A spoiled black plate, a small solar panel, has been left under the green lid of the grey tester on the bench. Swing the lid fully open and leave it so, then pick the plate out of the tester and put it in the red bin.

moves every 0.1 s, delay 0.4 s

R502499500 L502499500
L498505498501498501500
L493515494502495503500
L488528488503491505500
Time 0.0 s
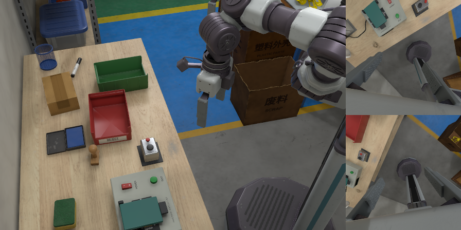C546 R534663525500600500549500587104e587591556 L521668417500600500549500587104e572589380

R501500500 L485538484503488507468
L483546482503485508500
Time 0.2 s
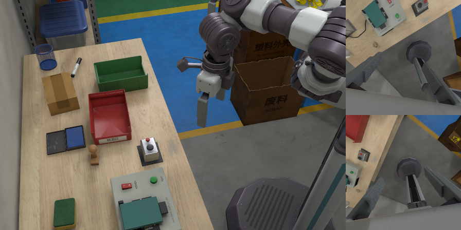C546 R534663525500600500549500587104e587591555 L521668417500600500549500587104e572589380

L483550483503484509500
L483552483503483509500
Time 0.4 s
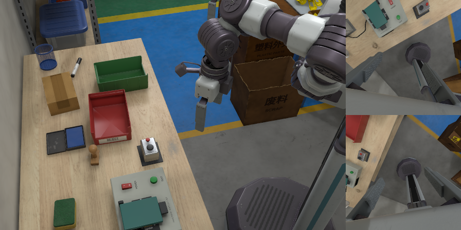C546 R534663525500600500549500587104e587591555 L519672416497600502545499589104e571591378

L484552483502483510500
L484552483501483510500
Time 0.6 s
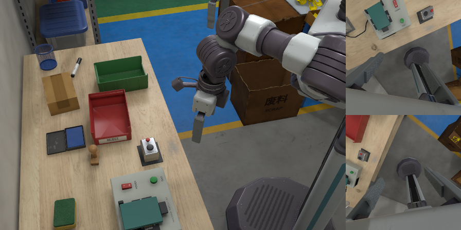C546 R534663525500600500549500587104e587591555 L515680412493600504537499593096e569597372

L483552483500483510500
L482551483499483510500
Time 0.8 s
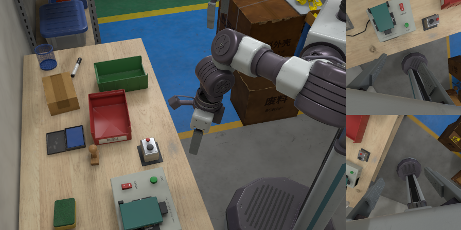C546 R534663525500600500549500587104e587591555 L511690408486599505526499596078e566606366

L482550482498483511500
L481548482498484511500
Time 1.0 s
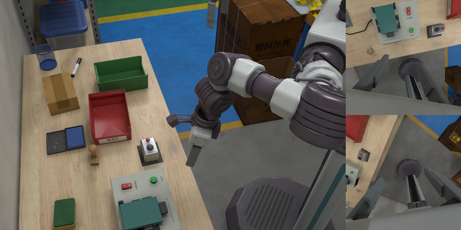C546 R534663525500600500549500587104e587591556 L508701405480598505515498599072e565614362

L480546483498485511500
L482538485497487509500
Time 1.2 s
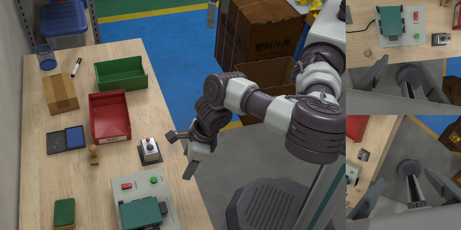C546 R534663525500600500549500587104e587592556 L504712401473596502503499600072e562621359

L486529488497490507500
L491517493498494505500
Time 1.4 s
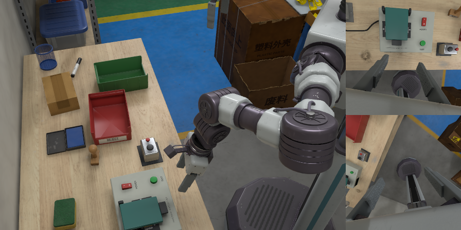C546 R534663525500600500549500587104e587592556 L499724397465594497490500599072e558630358

L496507497
R503499501 L500500499
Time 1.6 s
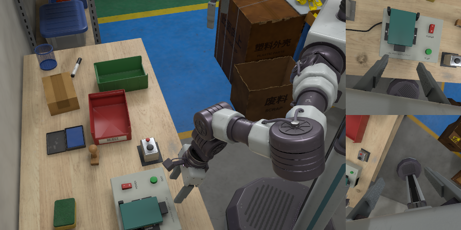C546 R534663525500600500549500587104e587592556 L496731395461592493482500598072e556633358

hold
hold
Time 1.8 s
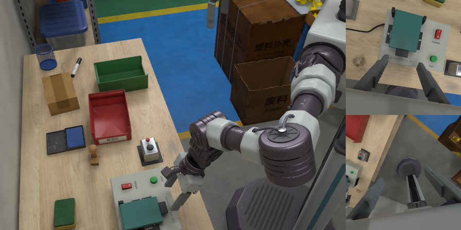C546 R534663525500600500549500587104e587591556 L493737393458590489476501597072e553638358

hold
hold
